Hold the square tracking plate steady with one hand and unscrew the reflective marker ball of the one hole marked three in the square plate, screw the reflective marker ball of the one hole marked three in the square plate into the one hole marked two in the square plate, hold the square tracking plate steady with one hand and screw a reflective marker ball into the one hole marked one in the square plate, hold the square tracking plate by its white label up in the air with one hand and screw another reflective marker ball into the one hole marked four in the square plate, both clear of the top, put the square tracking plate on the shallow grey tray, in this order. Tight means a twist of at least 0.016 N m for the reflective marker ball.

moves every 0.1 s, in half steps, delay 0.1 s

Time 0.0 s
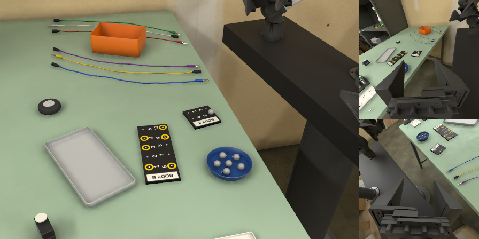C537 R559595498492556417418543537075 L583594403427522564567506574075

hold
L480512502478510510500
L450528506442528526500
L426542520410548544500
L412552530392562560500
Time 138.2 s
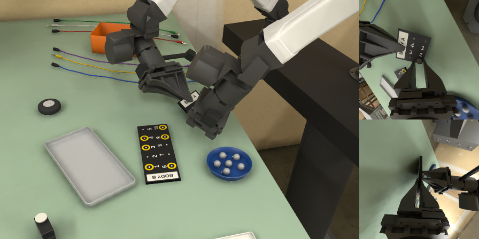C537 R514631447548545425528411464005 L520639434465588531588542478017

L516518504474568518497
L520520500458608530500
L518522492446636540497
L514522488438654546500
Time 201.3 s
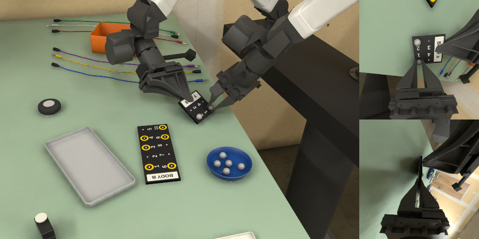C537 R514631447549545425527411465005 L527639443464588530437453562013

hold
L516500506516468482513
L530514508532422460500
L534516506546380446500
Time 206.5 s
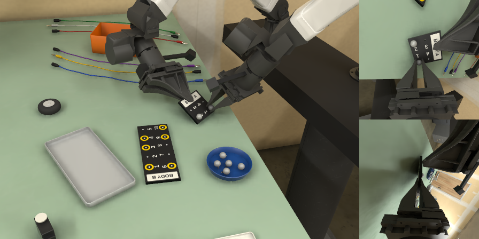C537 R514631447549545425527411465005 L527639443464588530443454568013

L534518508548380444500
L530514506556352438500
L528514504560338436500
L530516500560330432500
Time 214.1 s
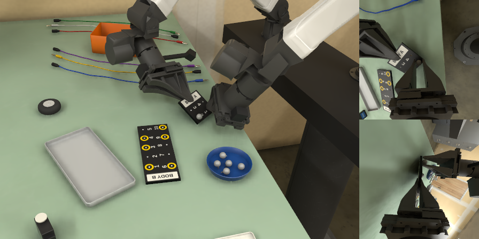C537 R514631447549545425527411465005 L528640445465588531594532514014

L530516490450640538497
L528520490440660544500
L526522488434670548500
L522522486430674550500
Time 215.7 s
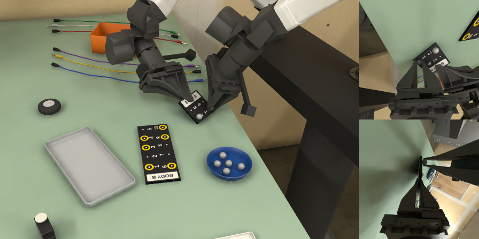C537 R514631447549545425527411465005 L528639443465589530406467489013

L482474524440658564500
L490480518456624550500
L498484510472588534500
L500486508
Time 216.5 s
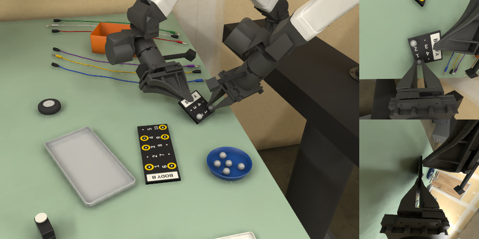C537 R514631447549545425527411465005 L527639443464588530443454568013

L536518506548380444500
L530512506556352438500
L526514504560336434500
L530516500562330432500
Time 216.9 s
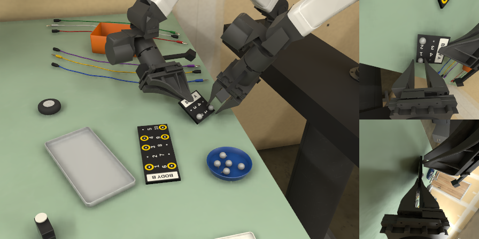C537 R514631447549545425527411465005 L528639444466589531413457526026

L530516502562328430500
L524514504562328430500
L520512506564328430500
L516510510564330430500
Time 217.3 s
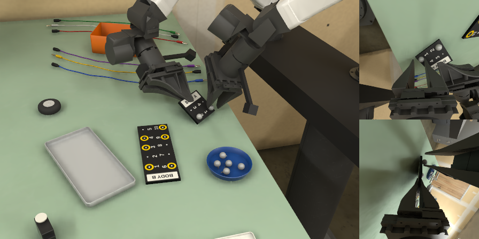C537 R514631447549545425527411465005 L529638444465588531415484450026

L512508514566332432500
L504502518566332434500
L492488520570334440500
L484474522574336446500
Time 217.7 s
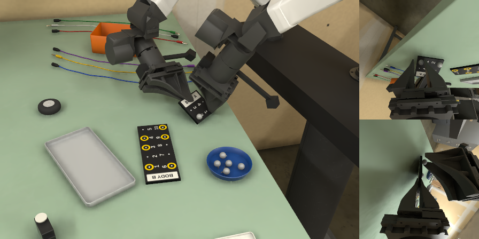C537 R514631447549545425527411465005 L529639444466589531483527405026

L478474520574336446500
L478478516574334446500
L478476512576334444500
L474470510576334448500
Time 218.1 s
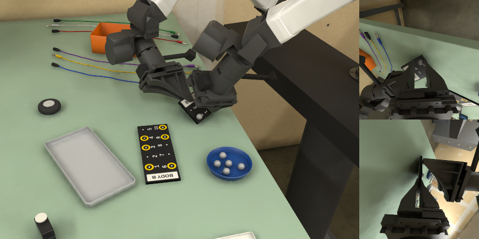C537 R514631447549545425527411465005 L528640445466589531548545425026

L472466508574338450500
L474470504568348454497
L482476506552380464500
L492482508534416476497
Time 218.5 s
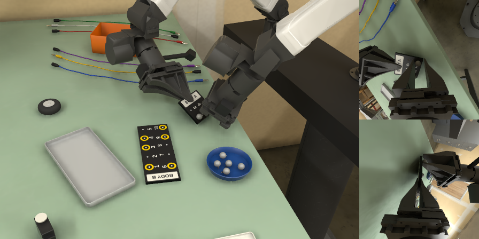C537 R514631447549545425527411465005 L529640445466589531591539489023

L494490508520450486500
L500498506508478494497
L508504502492524506500
L522512496476570516497
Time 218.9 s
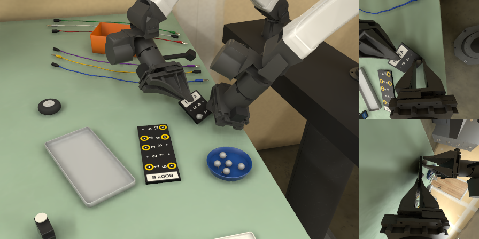C537 R514631447549545425527411465005 L528640445465588531594531517017

L526514492460610530500
L530518490448640538497
L530520490440660544500
L528522488434670548500
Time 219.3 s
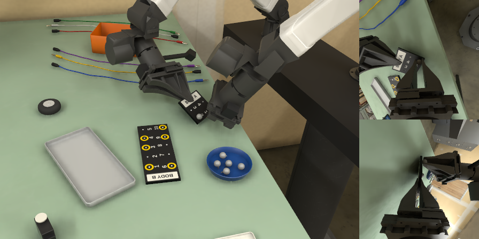C537 R514631447549545425527411465005 L528639445465588531582545465013

L522522484430674550500
L516520482430674552500
L510518482428674552500
L502514484428672554500
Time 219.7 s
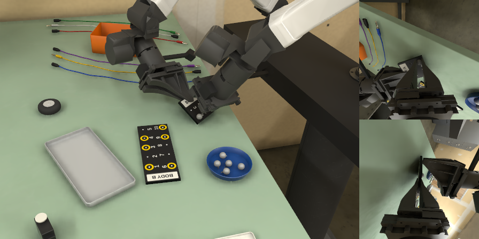C537 R514631447549545425527411465005 L529639444465588531530542414013

L492496486428672558500
L482478490428670562500
L478476496430670564500
L474476500430670568500
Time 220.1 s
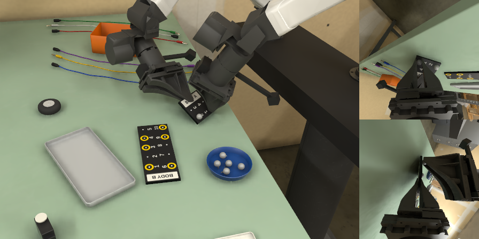C537 R514631447549545425527411465005 L528639443465589530445507417013

L472476506430670570500
L472474510432670570500
L472474516432670570500
L474472520432670570500
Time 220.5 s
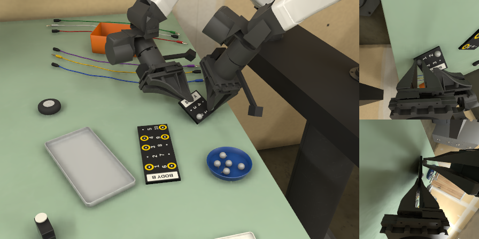C537 R514631447549545425527411465005 L528639443465589530408474470013

L478472524434666568500
L484474524440656562500
L490480518454624548500
L498484510472586532500
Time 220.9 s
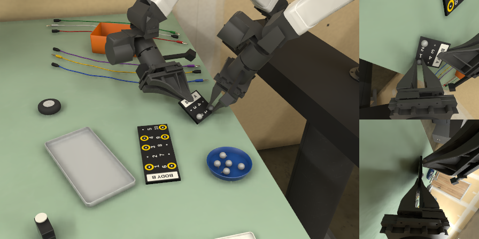C537 R514631447549545425527411465005 L527639443464589530424454545013

L500484508
hold
hold
L514502502518470484513
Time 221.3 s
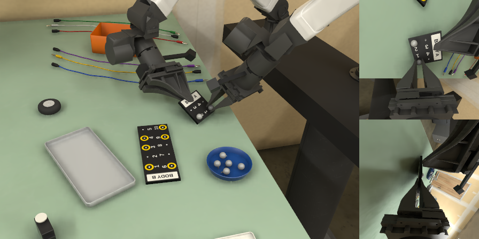C537 R514631447549545425527411465005 L527639443464588529442454568013

L526516498532424462500
L532518496548380446500
L528514500556350438500
L526512504560336434500
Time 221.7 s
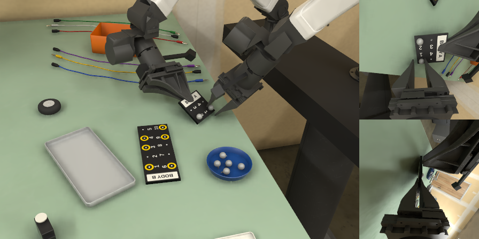C537 R514631447549545425527411465005 L528640443466589531422455543026

L530516506562330432500
L532516508562330430500
L528514508564328430500
L520510508564328432500
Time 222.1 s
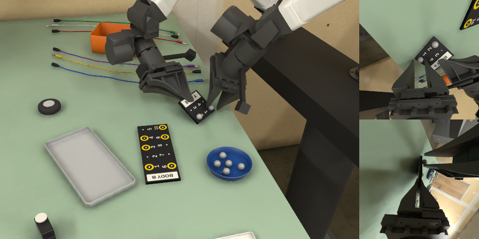C537 R514631447549545425527411465005 L529639444466589531408476468026

L516508512564330432500
L510508514566330432500
L504502518566332434500
L494490520570334438500
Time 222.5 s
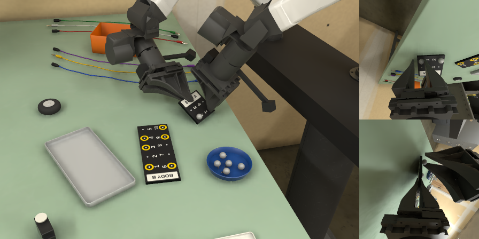C537 R514631447549545425527411465005 L529639444465589531455514412026

L484476520574334444500
L480474520574334446500
L480478516574336446500
L480478512576336444500
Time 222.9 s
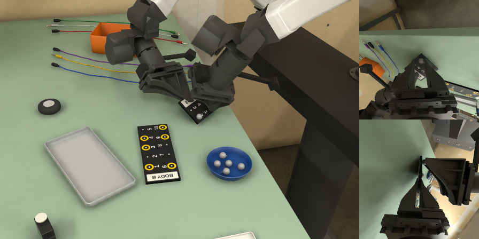C537 R514631447549545425527411465005 L528639445465588531531542415026

L474470510576336448500
L470466506572338450500
L474470504568348454497
L484476506552380464500
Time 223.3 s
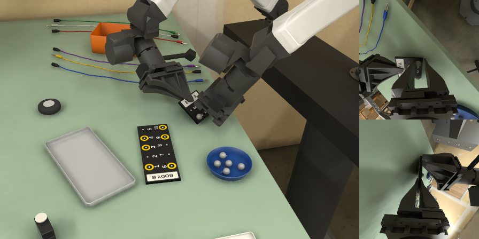C537 R514631447549545425527411465005 L528640445466589531586543472026

L494484508534416476500
L494490510520448486497
L496496508508478496500
L510504504492522504497
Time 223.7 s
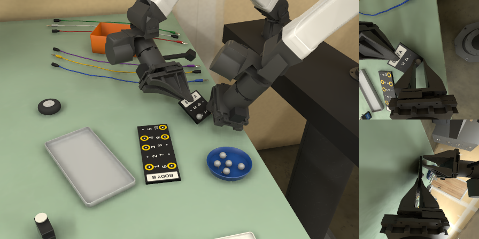C537 R514631447549545425527411465005 L528640445466589531594530516020

L518510496478564516500
L526512492462604528497
L528514490452634536500
L530520490442652540497
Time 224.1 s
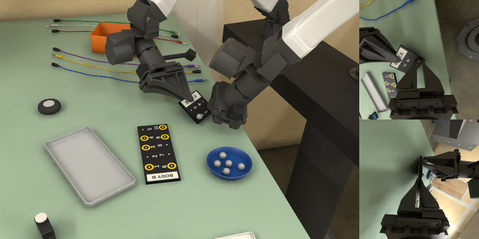C537 R514631447549545425527411464005 L528639445465588531592539492014

L528524488436662544500
L522522486434666546500
L516522482434666548500
L510520482432664550500
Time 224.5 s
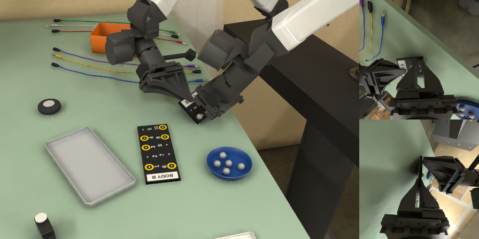C537 R514631447549545425527411464005 L529639445466589531545545422013

L504514484434662550500
L494496488436658554500
L486480494440646554500
L488478500454616546500
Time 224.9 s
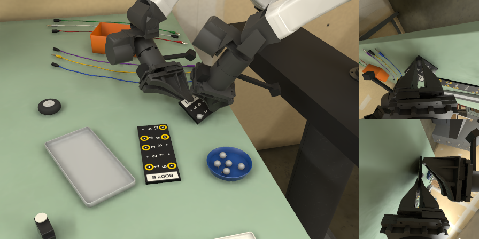C537 R514631447549545425527411464005 L529639444465589530473522406013

L490482506468582534500
L492482508482552524500
hold
L494484510
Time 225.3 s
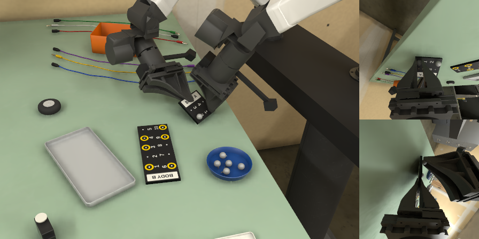C537 R514631447549545425527411465005 L529639443465589530444506417013

hold
L492484510496514512500
L486482504482548524500
L482482498466586538500
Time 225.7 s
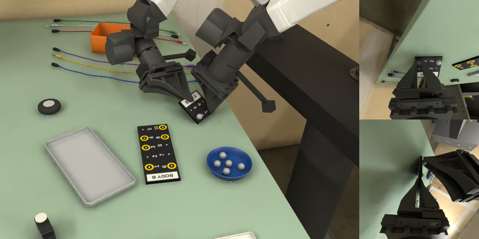C537 R514631447549545425527411465005 L529639443466589530440504420013

L486484498460600542500
L492484500462596540500
L494486502472572530500
hold
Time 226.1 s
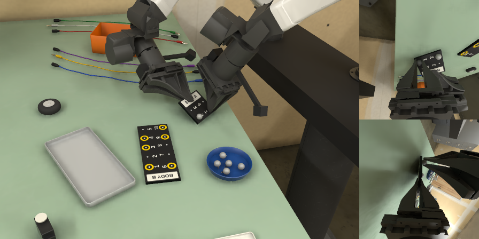C537 R514631447549545425527411465005 L528639443465589530415483449013

hold
L488482506478558526500
L482480510466592538500
L486482508462600540500
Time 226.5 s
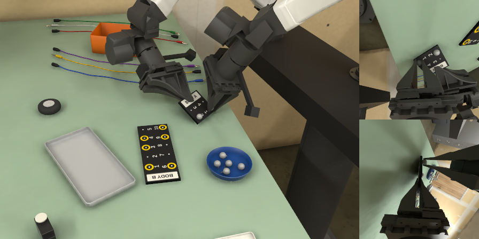C537 R514631447549545425527411465005 L528639443465589530409475468013

L492486506464588536500
L496486506474562526500
L496486506484540518500
hold
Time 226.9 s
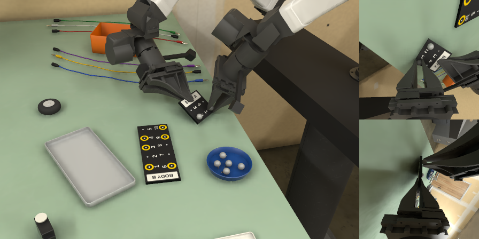C537 R514631447549545425527411465005 L527639443465589530408461508013

hold
L490480512484554524500
L486478518472590536500
L488480512466602540500
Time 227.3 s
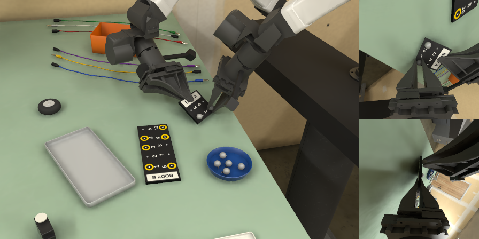C537 R514631447549545425527411465005 L527639443465589530411458520013

L492484506468592536500
L494484504478568526500
L496484504
hold
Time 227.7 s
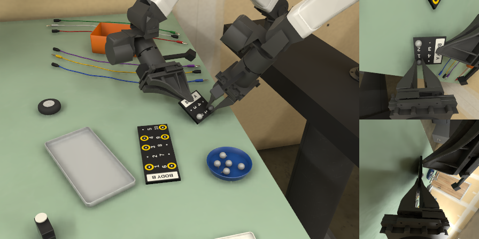C537 R514631447549545425527411465005 L527639443465589530432454557013

hold
L516500510516468486513
L530514512530422464500
L536518508544380450500
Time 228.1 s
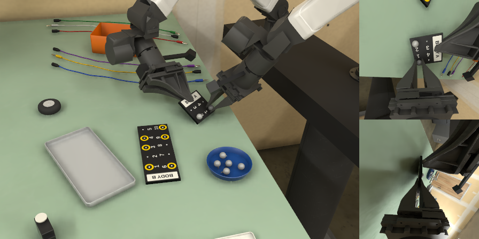C537 R514631447549545425527411465005 L527640443465589530434454559026

L528514504552354442500
L524512504558340438500
L526514502560334436500
L528514506562332434500
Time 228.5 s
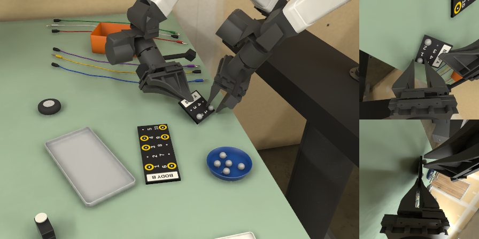C537 R514631447549545425527411465005 L528639444466589531407464500026

L522512506562332434500
L518510508562332434500
L514508512564334434500
L510506516564334434500
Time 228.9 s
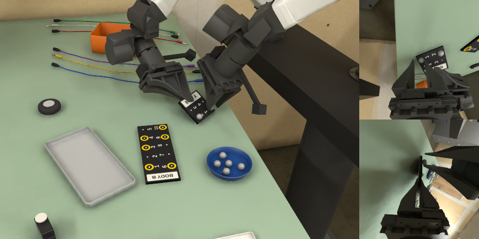C537 R514631447549545425527411465005 L529639444466589531435501424026

L502500518566336436500
L492488520570336442500
L484476520572338446500
L480474518574338448500
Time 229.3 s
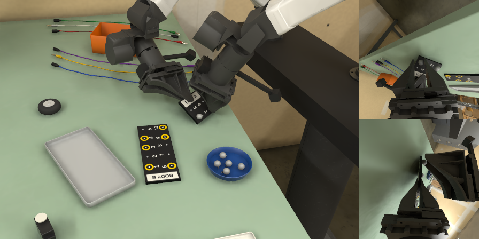C537 R514631447549545425527411465005 L529638444466589531496531405026

L482478514574338448500
L480476512574338446500
L472468510572338450500
L468466508570340452500
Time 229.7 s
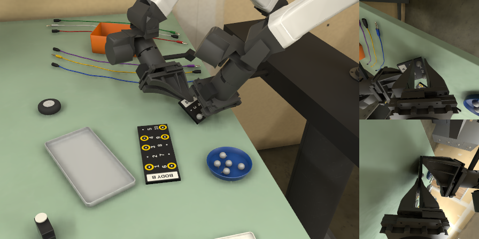C537 R514631447549545425527411465005 L529640444466589531566546440026

L472468504566350456497
L484476506550382466500
L494484506532418478500
L496492508518450488497
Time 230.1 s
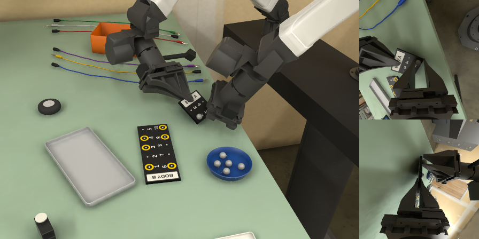C537 R514631447549545425527411465005 L529640445466589531594535503023

L494496506508476494500
L502504502498508500497
L502504498490532506500
L506506496488538506497
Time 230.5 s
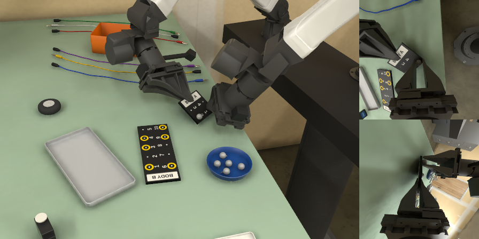C537 R514631447549545425527411465005 L528640445465589531594531516017

hold
L508510500494524500497
L508510500498514498500
L510510500498516500500
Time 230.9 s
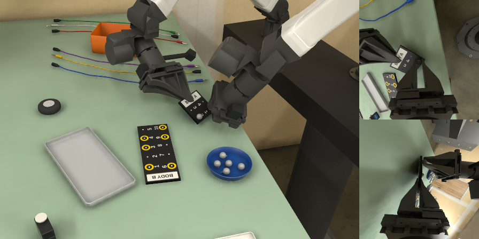C537 R514631447549545425527411465005 L528639445465589530593536502013

L518512498484552510500
L526514498470590522500
L522514500462604528500
L516512506462596526500
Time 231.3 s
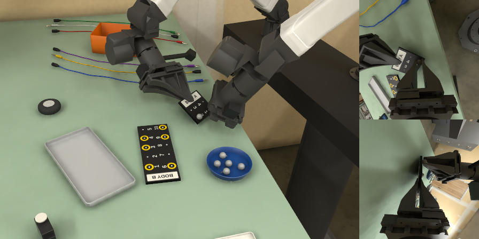C537 R514631447549545425527411465005 L528639445465589530589541483013

L512512506470572518500
L512512506
L512512508
hold
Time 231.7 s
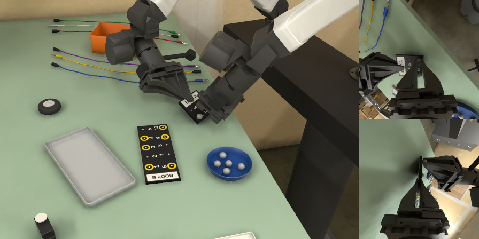C537 R514631447549545425527411465005 L528639444465589529575546451013

L512512508494514498515
hold
hold
hold
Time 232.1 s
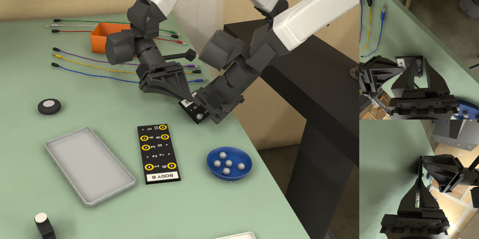C537 R514631447549545425527411465005 L529639445466589529572545447028

hold
hold
R494526506504500504500 L516486496500504496500
R494522504502500502500 L530466490
R496520502 L534450482500506500500
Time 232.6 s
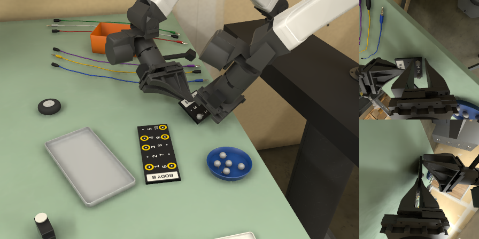C537 R514631447549544425527410465005 L530640445467590529572544446028

L532436476498514508497
L518436460492528524500
L498448438486544540497
L486466402472564556500
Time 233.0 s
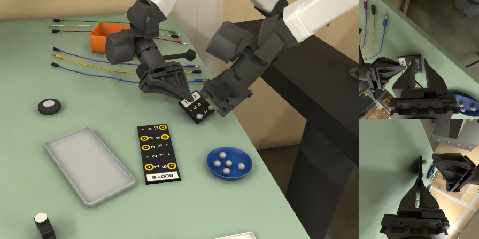C537 R514631447549544425527410465005 L533632441464589529566546441022

R496512504 L481478374458578570500
R498474504 L477480356444586578500
R500430506502500504500 L477476352434588582500
R500398506 L473470352426588582500
